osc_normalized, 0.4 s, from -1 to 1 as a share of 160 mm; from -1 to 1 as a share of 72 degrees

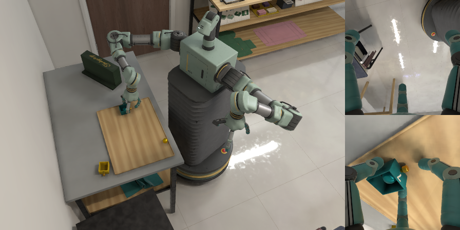R 432 -218 32, 16 -6 -99, -15 98 -9, 64, tips 0 -44 147, 33 19 147, -33 19 147. L 300 428 309, 0 0 -100, 0 -100 0, 142, tips 0 82 147, 71 -41 147, -71 -41 147. Base. Camera 1040 835 1467, -42 -46 -79, -74 67 1

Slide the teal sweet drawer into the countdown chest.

[0.000, 0.000, 0.000, -0.001, -0.002, -0.001, 0.34, 0.000, 0.023, -0.006, -0.027, -0.015, -0.009, 0.021, -0.016, -0.009, 0.000, 0.000, 0.000, 0.000, 0.000, 0.000, -1.00, 0.000, 0.000, 0.000, 0.000, 0.000, 0.000, 0.000, 0.000, 0.000, 0.000, 0.000, 0.000]
